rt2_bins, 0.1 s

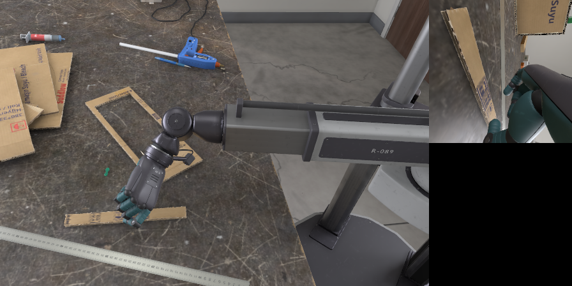R 571 -546 25, 50 -50 -71, 71 70 1, 24, tips 16 18 106, 16 78 105, 6 36 87, -9 32 78, -18 32 70. Camera 855 -142 717, -60 -38 -70, -59 80 7

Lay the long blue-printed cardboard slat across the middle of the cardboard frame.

0 128 128 127 128 128 128 188 128 128 128 128 128 128 128 128 128 128 128 128 128 128 128
